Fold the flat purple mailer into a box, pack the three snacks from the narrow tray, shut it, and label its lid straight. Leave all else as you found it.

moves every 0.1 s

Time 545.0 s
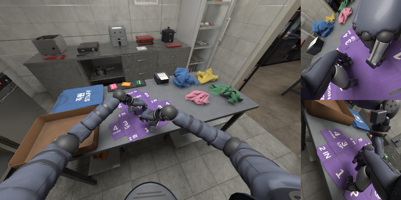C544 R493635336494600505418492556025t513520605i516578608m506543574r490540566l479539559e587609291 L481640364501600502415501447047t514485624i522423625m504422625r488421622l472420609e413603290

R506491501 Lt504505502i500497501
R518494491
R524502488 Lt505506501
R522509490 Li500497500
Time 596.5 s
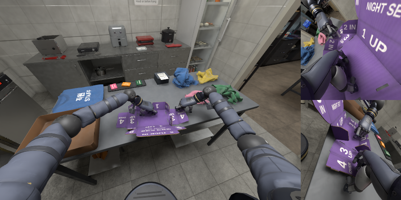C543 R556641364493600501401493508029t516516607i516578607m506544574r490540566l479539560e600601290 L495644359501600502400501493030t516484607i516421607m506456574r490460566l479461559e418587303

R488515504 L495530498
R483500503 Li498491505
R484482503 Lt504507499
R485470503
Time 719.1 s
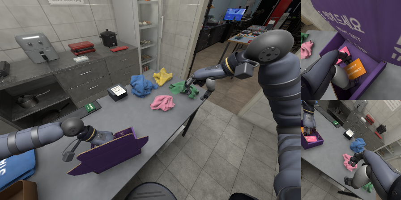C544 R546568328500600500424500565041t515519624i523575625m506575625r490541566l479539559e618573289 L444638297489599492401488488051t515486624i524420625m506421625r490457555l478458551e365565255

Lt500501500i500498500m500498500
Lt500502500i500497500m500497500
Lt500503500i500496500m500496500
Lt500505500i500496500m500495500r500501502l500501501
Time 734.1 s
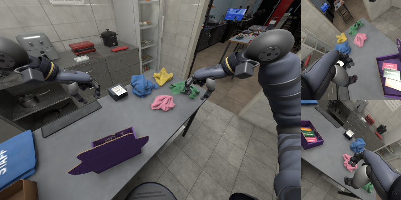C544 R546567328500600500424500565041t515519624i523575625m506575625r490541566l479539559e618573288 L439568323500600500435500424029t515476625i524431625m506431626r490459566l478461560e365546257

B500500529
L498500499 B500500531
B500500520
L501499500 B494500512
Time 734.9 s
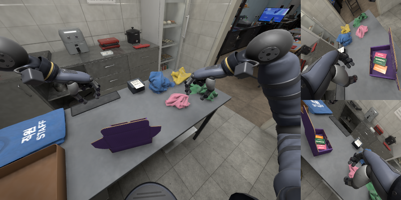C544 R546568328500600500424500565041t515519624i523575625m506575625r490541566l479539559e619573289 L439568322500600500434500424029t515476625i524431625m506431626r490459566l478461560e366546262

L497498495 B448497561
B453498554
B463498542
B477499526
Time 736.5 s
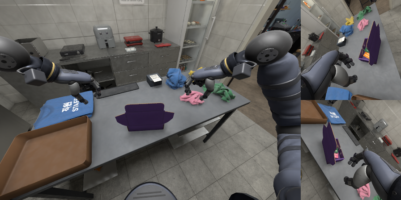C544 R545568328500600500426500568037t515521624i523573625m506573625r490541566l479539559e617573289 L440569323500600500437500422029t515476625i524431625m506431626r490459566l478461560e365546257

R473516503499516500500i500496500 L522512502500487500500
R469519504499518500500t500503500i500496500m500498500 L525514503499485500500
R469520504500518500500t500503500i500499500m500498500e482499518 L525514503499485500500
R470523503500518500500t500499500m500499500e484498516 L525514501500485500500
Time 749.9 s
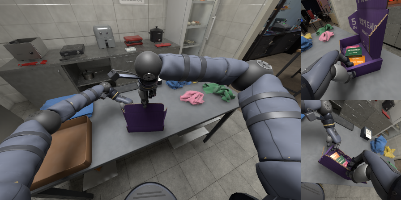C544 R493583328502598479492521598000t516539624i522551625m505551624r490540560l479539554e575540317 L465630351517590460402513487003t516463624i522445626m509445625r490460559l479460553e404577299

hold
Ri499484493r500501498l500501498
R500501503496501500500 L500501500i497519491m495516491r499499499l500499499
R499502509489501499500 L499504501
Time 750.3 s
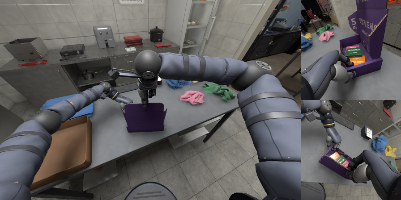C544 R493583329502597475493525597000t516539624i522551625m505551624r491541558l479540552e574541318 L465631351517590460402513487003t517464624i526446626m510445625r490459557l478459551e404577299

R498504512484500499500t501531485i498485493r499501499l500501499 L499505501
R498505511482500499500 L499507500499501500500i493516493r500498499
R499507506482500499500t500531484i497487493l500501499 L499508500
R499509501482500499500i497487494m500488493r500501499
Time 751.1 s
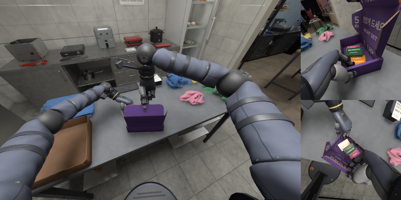C544 R493587328504574432494568573000t515536624i523548624m504548623r490542556l478542551e568549320 L464631352517590459402513487003t518463624i528446626m510445625r490457556l478458551e406578300

R501519488489500498500e500500500
R501518489490500498500e500502500
R500517491491500499500
R500518492491500499500
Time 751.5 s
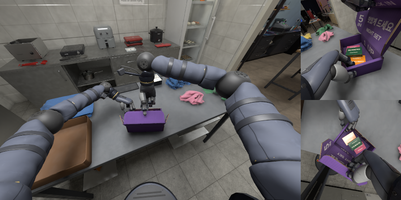C544 R493593323506563422496578563000t516538624i525550625m505550624r490543556l478542551e568550320 L464631352517590459402513487003t518463624i528446626m510445625r490457556l478458551e406578300

R501518493491500499500
R500518494491500499500
R500515496493500500500
R500508498497500500500
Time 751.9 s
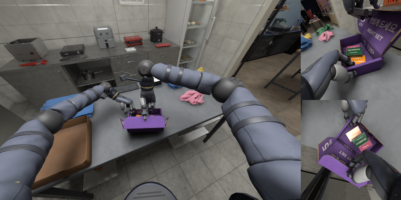C544 R493598320506553415496585553000t516538623i525550625m505551625r490543556l478542551e567556320 L464631352517590459402513487003t518463624i528446626m510445625r490457556l478458551e406578300

R500504500t500531485i495488494m500488493
hold
hold
Ri497485493m500487492
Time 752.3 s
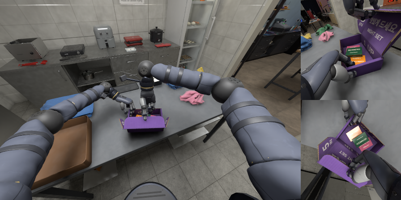C544 R493598320506553415496585553000t515540623i522552625m505551625r490543556l478542551e567556321 L465631352517590459402513487003t518463624i528445626m510445625r490457556l478458551e406578300

hold
R500499503502500499500t500516494i499492497m500493496 L500506499t500482494i496509497m497509496
R499492505506501500500t501500500i501500500m501500500 L499505499500501501500t500501500i500501500m500501500
R498487507509502500500t501498500i501501500m500501500 L499503499500502501500t500501500i500498500m500499500
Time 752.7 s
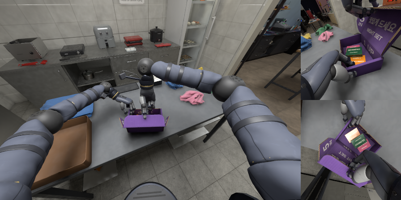C544 R493595321505557418496582557000t515538624i522552626m505552626r490543556l478542551e567554320 L464631351516590459402513488006t519464625i528444627m510444625r490457556l478458551e405577300

R497485507510502500500t500498500i500503500m501503500 L499502498500502500500t500503500i500497500m501498500
R497485508509501500500t500497500i500504500m500504500 L498493500500502500500t500503499i500496499m500496499
R498487510508501500500t500493500i500511500m501510500r500499502l500499501 L496479505t499507500i501489500m500492500r500501502l500501501
R499487512506500500500t500484501i500513500m500517500r500497503l500499503 L496469509t498514500i498486499m498485500r500503503l501502505
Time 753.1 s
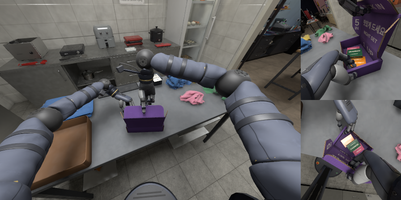C544 R492590326503567426498574567012t515533624i522559625m505559625r490542557l478541552e568549320 L463625353515590459401512490017t518470624i528437626m510438625r490458557l478459551e406575300

R500488513505500500500t500477501i501523500m501519500r500498506l500499503 L496466508501500499500t498521500i497483499m499481500r500502506l500501504
R500487515505500500500t500473500i501526500m501526500r500499504l501499505 L496469503505499496500t498525500i498478499m498476500r500501504l501502504e485486495
R500485519505500500500t500480500i501523500m501522500r500500503l500500503 L494475494510498492500i498480500m498481500l500501505
R500484519506499501500r500500502l500500503 L493480487513497490500m498488500r500499504
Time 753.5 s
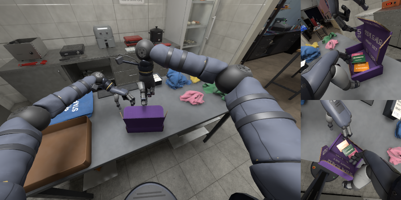C544 R491584334503573431497569573068t515505624i523588626m506588626r490540562l478540556e565544319 L461613353523592469403521490068t515495625i525412626m508412625r490460562l478461557e399570297

R501486516507497503500r500500502l500500502 L494484484515497489500i498494500
R505490510510494504500r500500502 L495485485515497489500r500500502
R509495502512491506500r500500502 L496486486514497489500r500500502
R510499497512489507500r500500502l501500501e526500495 L496486486514497489500m499500500r500501501
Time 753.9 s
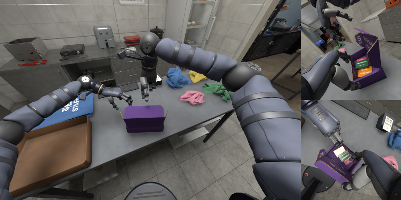C544 R494581337504583444484556581073t515503624i523590626m506591625r490540564l478540558e570542319 L460606347539592492408539492073t515497624i524409626m507410625r490459565l478461559e384573284

R510501495512489507500r500500502e527500494 L495487485515497489500
R509501495513490507500 L495487485515497489500
R508501495513489508500l500499501 L495487486515498489500
R508501495512489508500 L495487486515498489500
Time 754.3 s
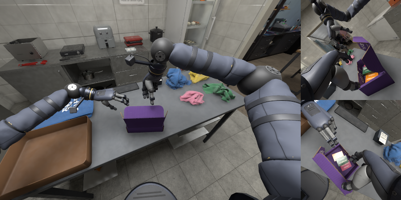C544 R498582336502592462464536586073t515503624i523590626m506591625r490540566l479539559e582544316 L458600342554583515416554500073t515497624i524409626m506410625r490460566l478461559e375576271

R509500496512489507500 L496488486514497489500
R509500496512489507500 L496488486514497488500
R508501495512490507500 L495487486515498488500
R508501495512490507500 L498485483514498489500e494513472
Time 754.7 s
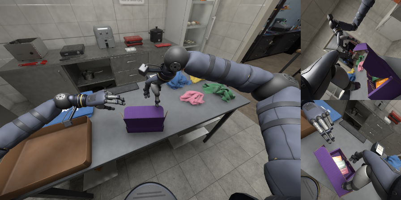C544 R501582335496598480447515584073t515503624i523590626m506591625r490540566l479539560e593547312 L457593336565567535426567510073t515497624i524409626m506410625r490460566l478461559e370579258

R509501496513489507500 L505482478513497490500e497517471
R509501496513489507500 L513486476510498493500e500518477
R509501496512489508500 L522495479e504518488
R509502496512489508500 L525506486501500499500e508518497
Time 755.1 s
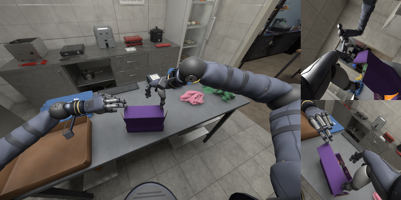C544 R505582334487599498433493574073t515503624i523590626m506591625r490540566l479539560e604552305 L464588327569557544431571517073t515497624i524409626m506410625r490460566l478461559e370587248

R509502497512489507500 L521516495
R509502496512489507500 L514517499
R508502496512489507500 L506509500
R508502496513490507500
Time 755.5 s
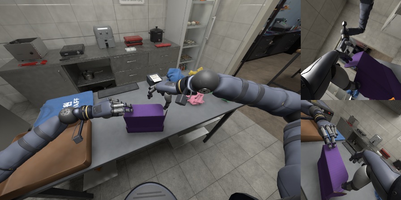C544 R508583333475596514424472558073t515503624i523590626m506591625r490540566l479539560e615558296 L469594326570557544432571516073t515497624i524409626m506409625r490460566l478461559e373592248

R509502496513490508500
R510502496512489508500
R509502497512489507500
R509502497512489507500
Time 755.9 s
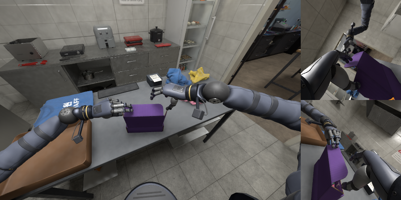C544 R511583331461588527420454538073t515503624i523590626m506591625r490540566l479539560e623561285 L468594326570557544432571516073t515497624i524409626m506409625r490460566l478461559e373592249

R509503496512489507500
R509503496512489507500 Lt499500500
R508503497511490506500
R508502499510491506500
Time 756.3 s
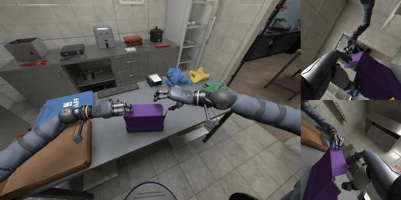C544 R515584330448578534421441516073t515503624i523590626m506591625r490540566l479539560e629562275 L468594326570557544432571516073t515498624i524409626m506409625r490460566l478461559e373592249

R508503498510491506500
R508503498511491506500 Lt500499500
R508502497511491506500
R509502497512490506500
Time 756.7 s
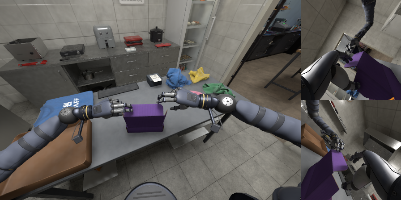C544 R518585330437567538426433496073t515503624i523590626m506591625r490540566l479539560e630570269 L468594326570557544432571516073t515497624i524409626m506409625r490460566l478461559e373592249

R506506497512489506500
R501513497510491506500e491537492
R494519498507494505500e487540495
R488522499504497502500e486533500
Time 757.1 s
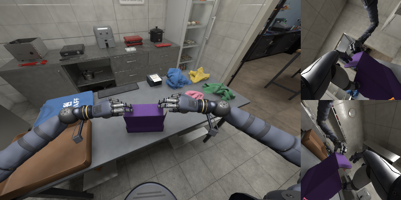C544 R517590329427557538433429478073t515503624i523590626m506591625r490540566l479539560e627585265 L468594326570557544432571516073t515497624i524409626m506409625r490460566l478461559e373592249

R488517499e490520502
R494508500
R499502500
hold
hold
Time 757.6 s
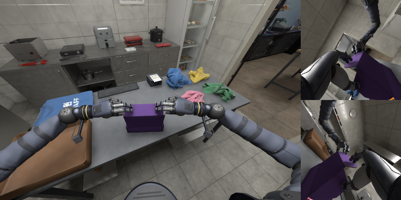C544 R515594328427557539433429478073t515502624i523590626m506591625r490540566l479539560e624590266 L468594326570557544432571516073t515497624i524409626m506409625r490460566l478461559e373592249

R493500502499498494500 L509501503499502506500
R486501506499496489500 L516502506498503511500
R487503512497499489500 L515503511497500511500
R491504514495503491500t501502500 L511504514495496508500t501499500
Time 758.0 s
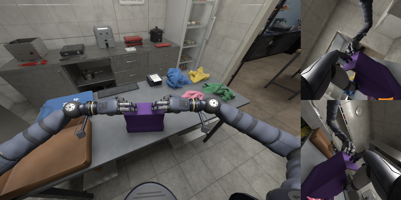C544 R511595331434566535425437477074t514502624i523590626m506591625r490540566l479539560e623585274 L473595329563566541424563516074t514498624i524409626m506409625r490460566l478461559e373588257

R494504515494506494500 L507504516493493505500
R495504516493508497500t501504500i500499500m500498500 L504504517492492503500m501500500
R497506518490507497500t501508501i500497500m500496500r500500498l500500498 L502506519490493502500t502498500e503490515
R498508520486504497500t501507501i500498500r500500497l501500497 L501508520486496501500
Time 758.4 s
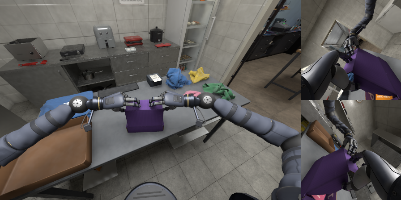C544 R509597339442575533419441492072t515503624i523590626m506590625r490540565l479539559e620581282 L475597337554575538419559500075t514499624i524409625m507409625r490460566l478461559e375584265

R498509520484502498500i500497500 L500509520484498501500i500501500
R498510519484502498500t500501500i500498500r500500497l501501497e488499517 L500510519484498501500t502497501
R499511518484502498500i500499500r500501498e488497517 L500511517484498501500m499500500
R499512517484501498500t500499500m500501500l500501499 L500513516484498501500
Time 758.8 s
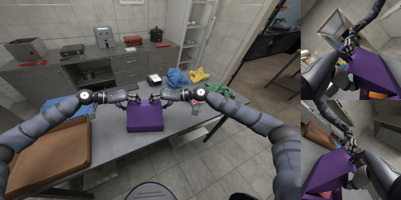C544 R508602346445582515418444509068t515505625i523589625m506587625r490540562l479540556e615581289 L474601344553582520419556483073t515497624i524409625m507409625r490460566l478461559e379583273

R499513516485502498500r500501501l500500501 L500515516484498501500
R498515515486503498500 L501515515485498501500
R499516514487503497500t501500500i501500500r500500502l500499502 L501516514486497502500
R499515512488503497500m500501500 L501516511488496502500i500502500
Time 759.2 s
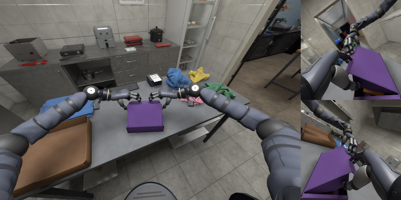C544 R508608352448586498417450524070t514504625i523589625m506588625r490541563l479540557e609582294 L474608350551586502419549468073t515497625i524409625m506409625r490460566l478461559e385584280

R499509507493502498500 L501510506
Rr500500501l500500501 L500503502498499501500t501498500
Rt500501500 L500500499
hold
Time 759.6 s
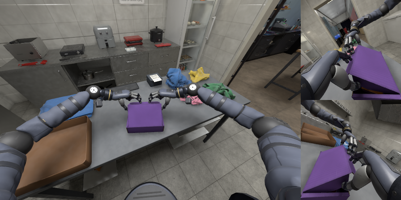C544 R508610354450586493416453528072t515503625i524590625m506589625r490541564l479539558e607582296 L474610352550586498420546463073t516497625i524409625m506409625r490460566l478461559e386584281

hold
Rr500500501
R500500500501501500500
R504496498505506500500t500501500r499500500
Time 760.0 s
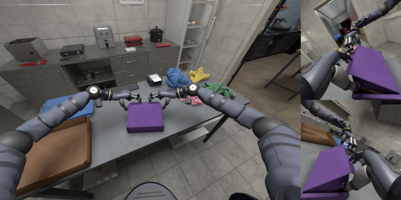C544 R508610354450586495417453529072t515503625i524590625m506589625r490541565l479539558e607582296 L474610352551586498420546463073t516497625i524409625m506409625r490460566l478461559e386584281

R509491497510512501500t500499500i500501500m500501500r500500499 Lt500497499
R511489495512514502500t500498500i500503500m500503500
R510490493512513502500t500493500i500508500m500508500r501500500e522484482 Li500503501
R505494492508510502500i500508500m500509500r500500501l500500501
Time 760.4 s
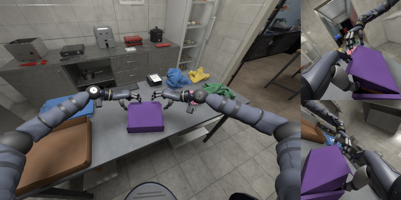C544 R512606353449584520424446536081t514498625i524595625m506594626r491541564l479539558e617577288 L474610352551586498420546463073t515496624i524408625m506409625r490460566l478461559e386584281

R501497491505508502500 Lt500498501
R500498490504507502500t501498500r499500501
R500498489503506502500 Lt500499501i500504500
R498499487503506503500r500500501
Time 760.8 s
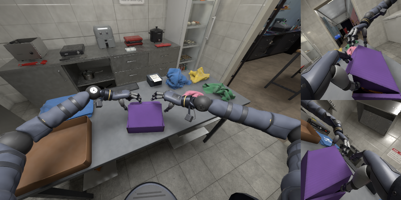C544 R512605348449581530430441540089t515495625i524599625m506599625r490541565l478539559e621572284 L474610352551586498420546463073t515497624i524408625m506409625r490460566l478461559e386584281

R496500483503507504500 L501501500
R495501480503508504500 Li500504500
R495502480503509504500e496540475
R491505477504510505500e490544473
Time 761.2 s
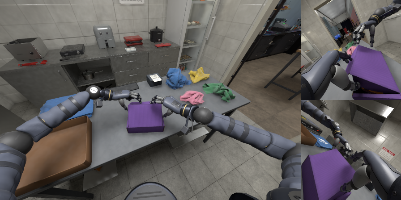C544 R510605340448576540440435546089t515495625i524599625m506599625r490541566l478539559e621588275 L474610352550586498420546463073t515497624i524409625m506409625r490460566l478461559e386584281

R485509474505513505500e480555468
R481513474505515505500 Li500504501
R478519477505515504500
R479524484502514502500
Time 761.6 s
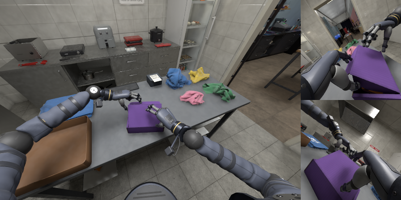C544 R501612329453569555455428553089t515495625i524599625m506599625r490541566l478539559e607614258 L474610352550586498420546463073t515497624i524409626m506409625r490460566l478461559e386584281

R484526495498511499500 Li499505500
R487523503497507497500
R488517507497505496500
R491511507497504497500
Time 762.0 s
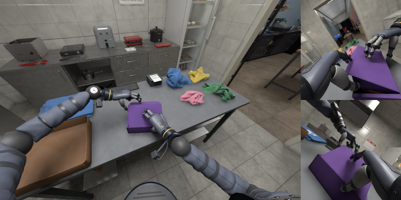C544 R496620331462573557459431560089t515495625i524599625m506599625r490541566l478539559e593626251 L474611352550586498419546463073t514498624i523411625m506409625r490460566l478461559e386584281

hold
R498503501 Lt502497500i501502500
Li501501500
Rm501499500 Li501500500
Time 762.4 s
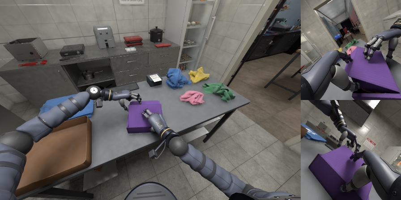C544 R495621331463573557460432561089t515495625i524599625m506599625r490541566l478539559e590627251 L474611352550586498419546463072t514498624i523412625m506409625r490460566l478461559e386584281

L499496504500501500500
Rm501499501 L495490513t503496500i501499500
Rm500498501 L496488521501503503500i500498500
L501493521503507507500e516485523
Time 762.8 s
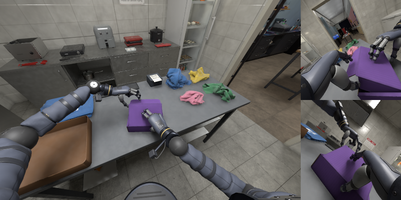C544 R495621331463573557459432561089t515495625i524599625m507600625r490541566l478539559e591627252 L473607358548588497417544467070t516495624i524411625m506409625r490460566l478461559e389582285

R500501501499500500500 L506497519504510510500t499500500i500498500e521484526
R498501501499501500500m499497501 L507499517504511512500t499502500
R496501501499502499500m499496500 L507500516504511512500
R495502501499502499500 L507500516504511512500t499502500
